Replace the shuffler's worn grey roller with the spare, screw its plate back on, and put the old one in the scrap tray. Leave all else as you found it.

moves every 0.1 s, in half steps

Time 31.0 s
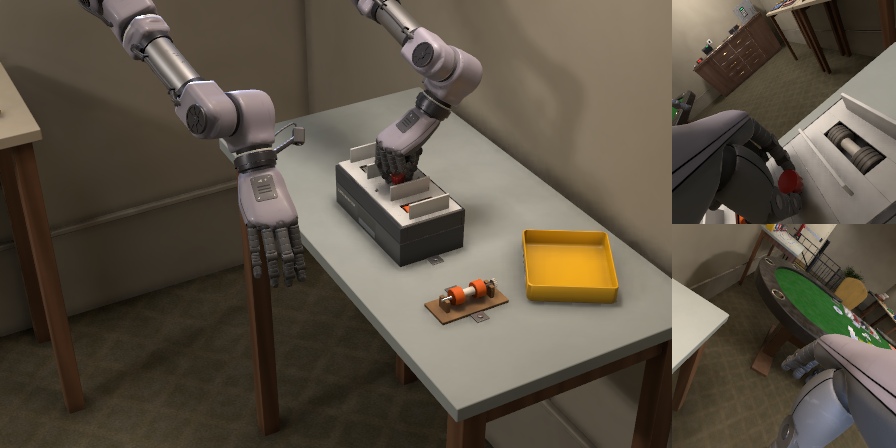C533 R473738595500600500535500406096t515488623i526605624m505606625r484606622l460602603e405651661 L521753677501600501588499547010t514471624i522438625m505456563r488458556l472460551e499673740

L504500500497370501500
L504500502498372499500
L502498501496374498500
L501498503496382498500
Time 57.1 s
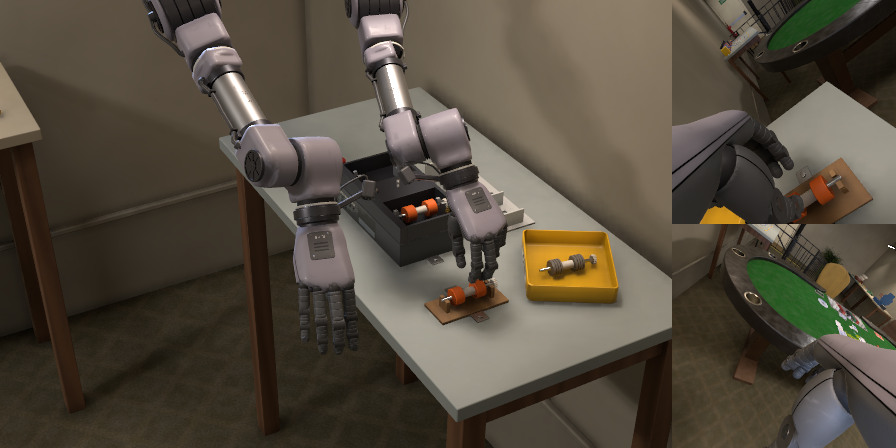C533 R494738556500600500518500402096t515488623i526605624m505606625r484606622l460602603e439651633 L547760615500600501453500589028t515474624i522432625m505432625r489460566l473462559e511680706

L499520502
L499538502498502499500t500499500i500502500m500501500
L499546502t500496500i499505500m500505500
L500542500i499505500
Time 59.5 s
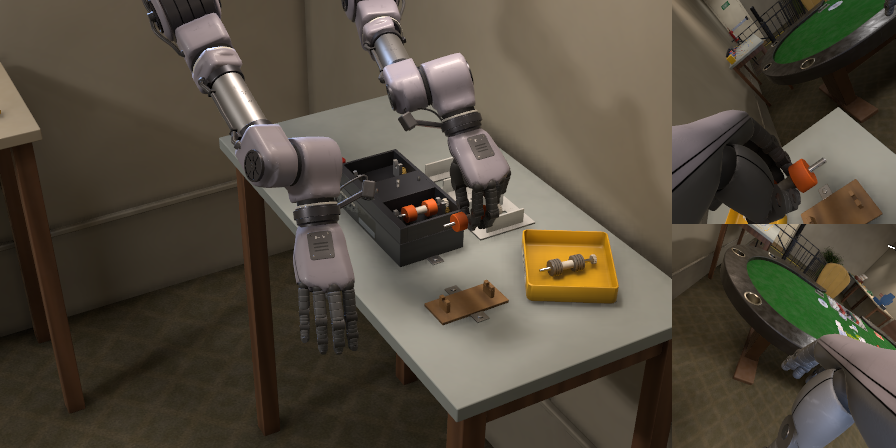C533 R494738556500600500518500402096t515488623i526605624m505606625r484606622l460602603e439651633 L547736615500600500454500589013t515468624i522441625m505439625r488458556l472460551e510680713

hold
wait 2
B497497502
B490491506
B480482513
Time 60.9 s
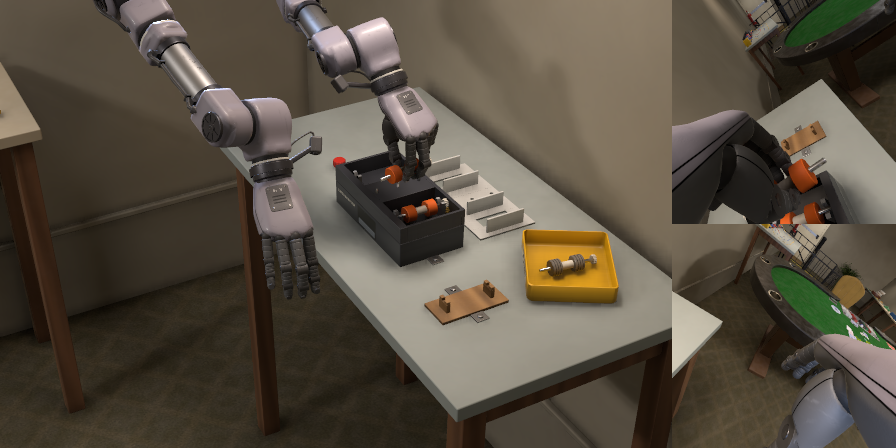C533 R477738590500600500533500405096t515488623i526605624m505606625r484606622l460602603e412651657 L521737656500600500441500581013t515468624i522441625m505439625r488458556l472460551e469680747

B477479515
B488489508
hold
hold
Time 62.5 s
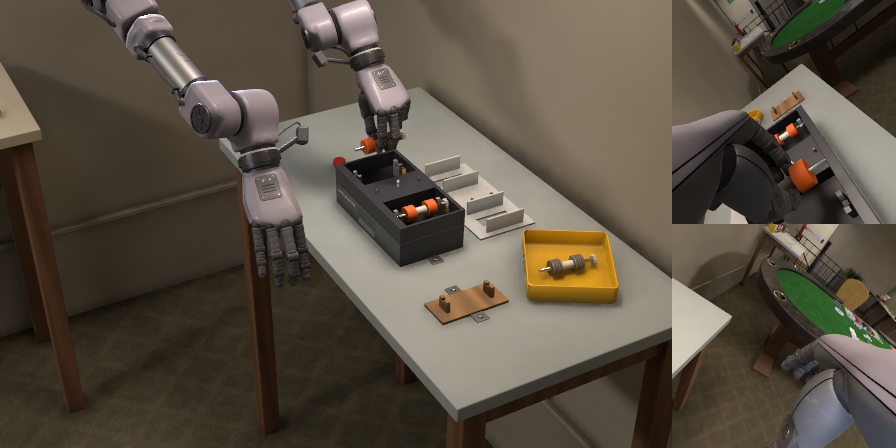C533 R474738595500600500535500406096t515488623i526605624m505606625r484606622l460602603e407651661 L513745692500600500452500587013t515468624i522441625m505439625r488458556l472460551e463674780

L497574538
L498562514500506500500
L500534500
hold
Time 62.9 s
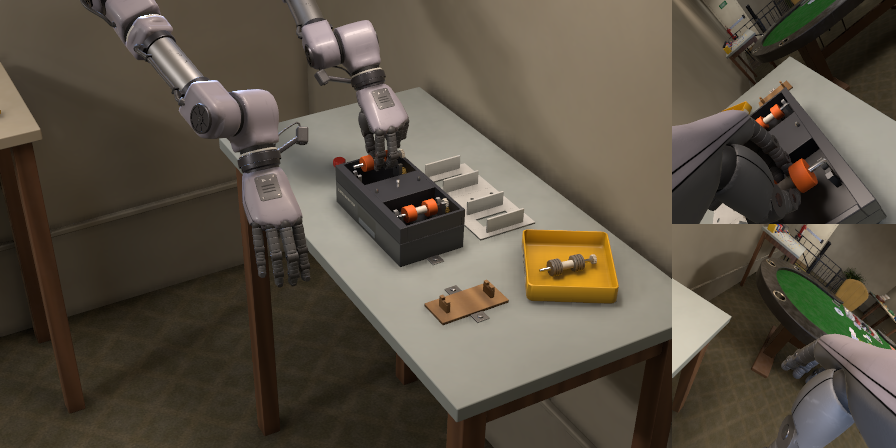C533 R474738595500600500535500406096t515488623i526605624m505606625r484606622l460602603e407651661 L512755695500600500455500589013t515468624i522441625m505439625r488458556l472460551e465674780

L500500500
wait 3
L501500498
L503500499
hold
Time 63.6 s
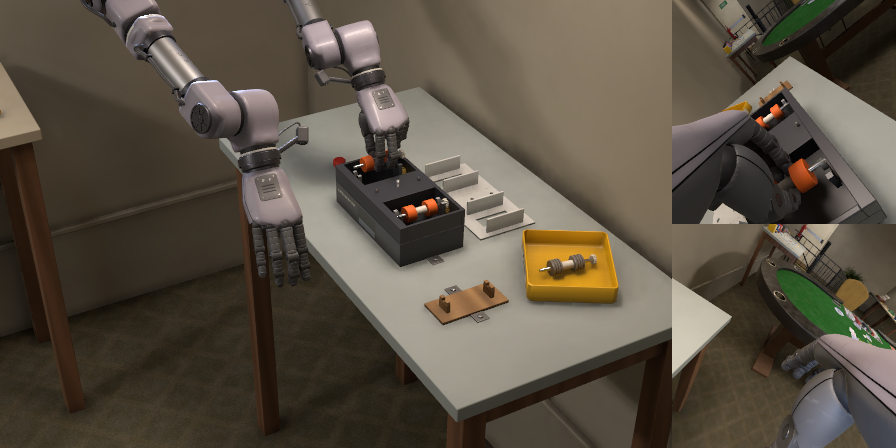C533 R474738595500600500535500406096t515488623i526605624m505606625r484606622l460602603e407651661 L512755695500600500455500589013t515468624i522441625m505439625r488458556l472460551e465674780

hold
hold
hold
L500500500499498502500
L500502500498498506500
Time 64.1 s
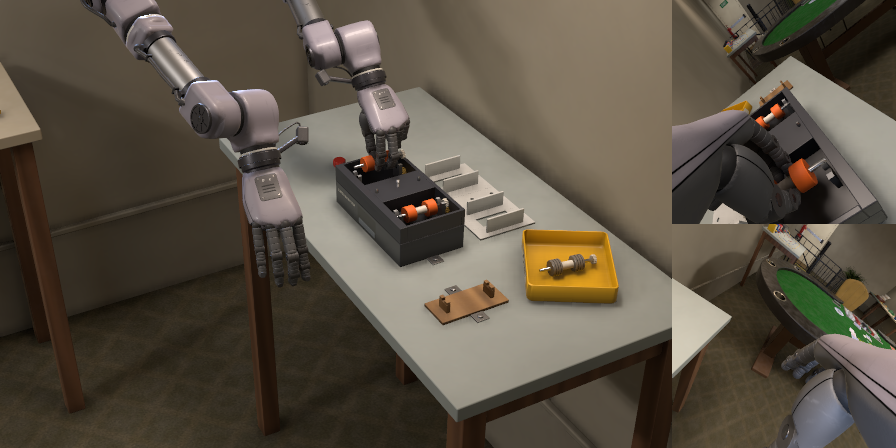C533 R474738595500600500535500406096t515488623i526605624m505606625r484606622l460602603e407651661 L512755695499600499454500589013t515468624i522441625m505439625r488458556l472460551e465674780

L500506500
L502508501
L500510500
L500510500
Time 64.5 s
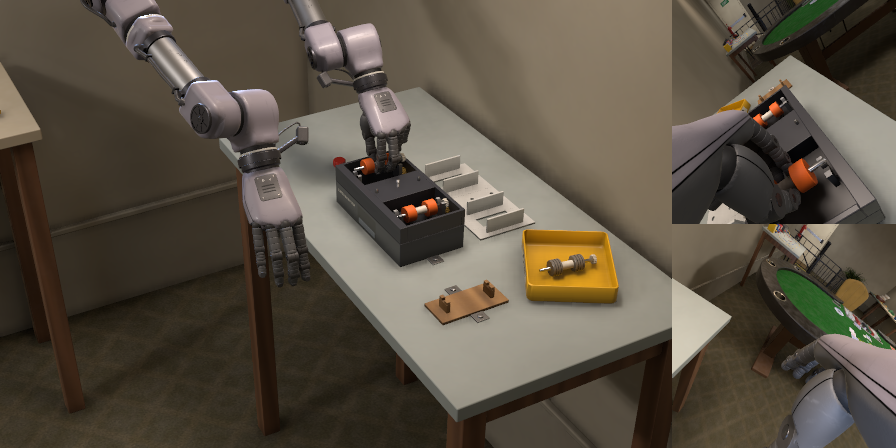C533 R474738595500600500535500406096t515488623i526605624m505606625r484606622l460602603e407651661 L513757695497600499454500589013t515468624i522441625m505439625r488458556l472460551e466674780

L500510500
L500510500
L500510500
L501510498
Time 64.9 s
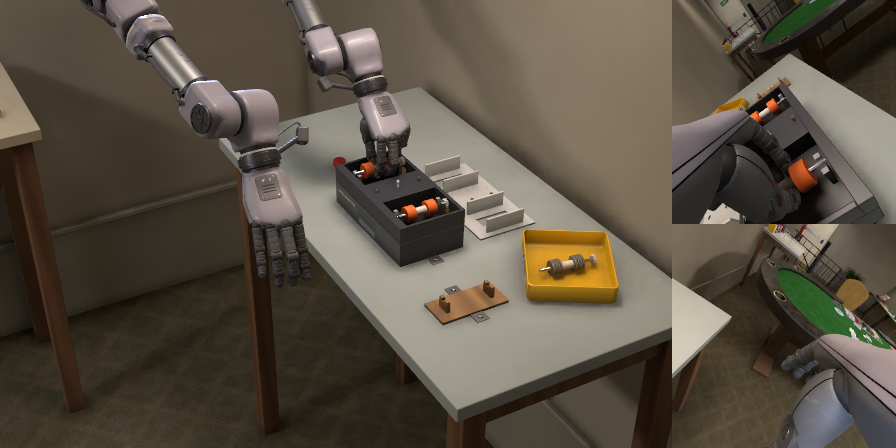C533 R474738595500600500535500406096t515488623i526605624m505606625r484606622l460602603e407651661 L513759695498600499454500589013t515468624i522441625m505439625r488458556l472460551e466674779

L501510498
L500510500t501489497i500506498m500505498
L499508502500498500500t500496499i500502499m500502499
Lt500501500i500499500m500499500
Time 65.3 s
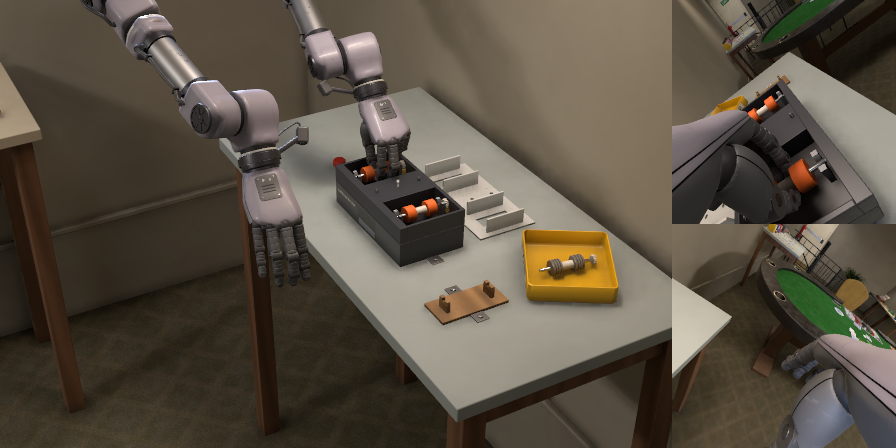C533 R474738595500600500535500406096t515488623i526605624m505606625r484606622l460602603e407651661 L513761695498600499454500589014t515469624i522440625m505438625r488458556l472460551e466675778

hold
Li500499500m500499500
Lt500501500i500499500m500499500
Lt500503500i500497500m500497500
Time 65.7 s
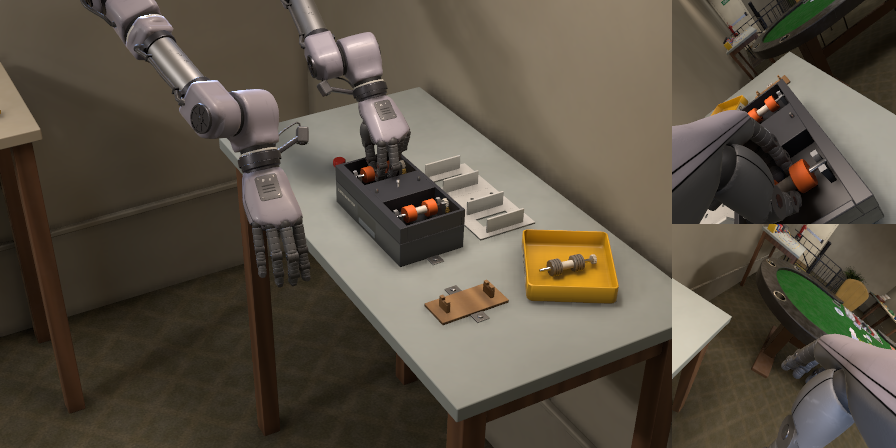C533 R474738595500600500535500406096t515488623i526605624m505606625r484606622l460602603e407651661 L513761695498600499453500589018t515470624i522439626m505437625r488458556l472460551e465675778

Lt500506500i501492500m500494500r500501503l500501502
Lt500505500i501491499m500493500r500501505l501502505
Lt500502500i501494499m500492500r500501505l501503506
Li500499500m500493501r500501506l500502505
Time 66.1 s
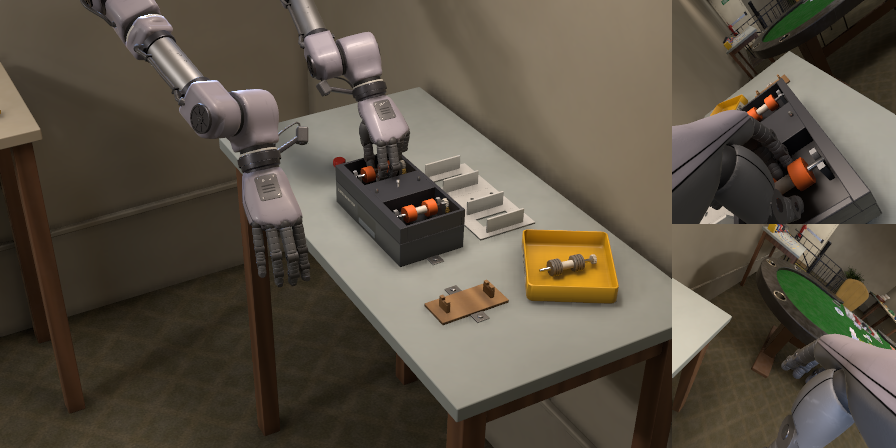C533 R474738595500600500535500406096t515488623i526605624m505606625r484606622l460602603e407651661 L512761695497600499453500588028t515475624i523430625m505434624r488459561l473462556e465675778

Lm500492502r500501505l500500504
L502498494
Li500501500m500492502
Lr500500501
L502490494m500492502
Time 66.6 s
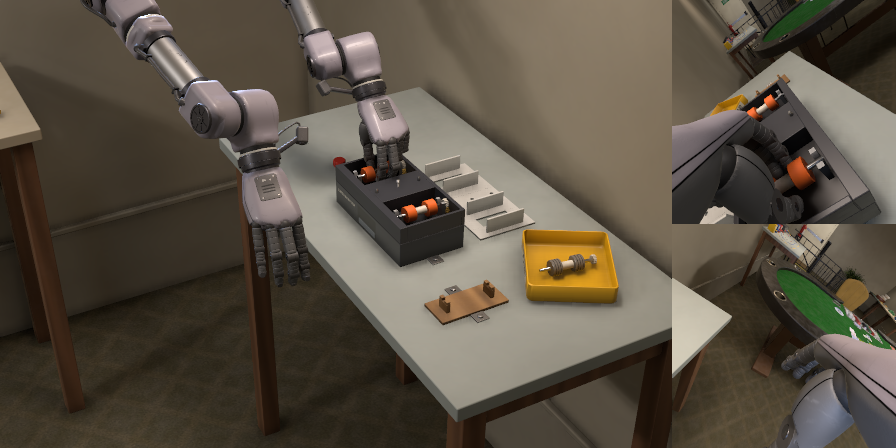C533 R474738595500600500535500406096t515488623i526605624m505606625r484606622l460602603e407651661 L512761696497600499453500588028t515475624i522431625m505433624r489460565l473462559e465675778

L502468494
L504444495m500493502
L508426497m500498500
L523424501t500504500i500496500m500500499
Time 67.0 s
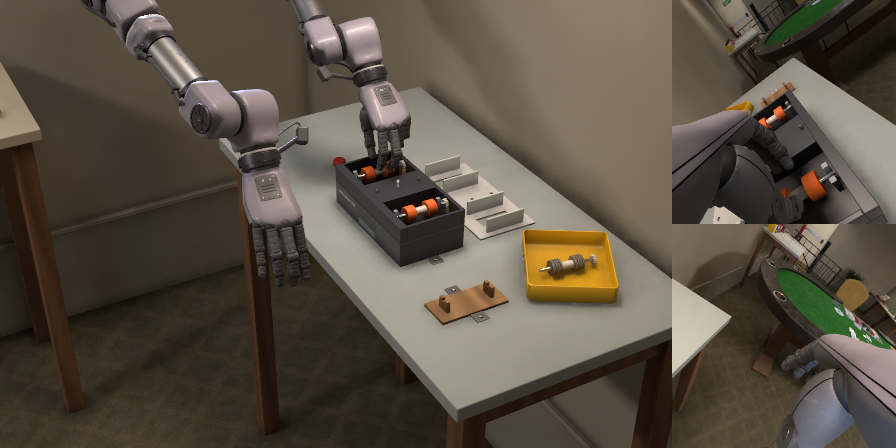C533 R474738595500600500535500406096t515488623i526605624m505606625r484606622l460602603e407651661 L513751695498600499453500588031t515475624i522431625m505426626r489460566l473462559e466673782

L556442502501502498500t500508500i501493500m500498499
L587466504t500511500i501490500m500494499
L609494505t500511500i501489500m500491500
L617518506501500498500t500511500i501489500m500490500
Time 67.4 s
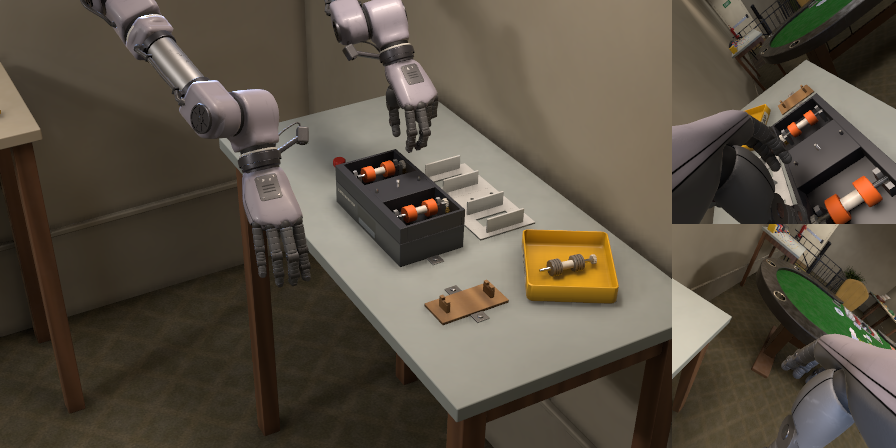C533 R474738595500600500535500406096t515488623i526605624m505606625r484606622l460602603e407651661 L528744696498600499454500589049t515485624i523421625m505421625r489460566l473462559e482669786

L617538506501502498500t500511500i501489500m500489500
L604552505501502498500t500512500i501489500m500489500
L594566505t500512500i501489500m500489500
L575564503501500498500t500511500i501489500m500489500
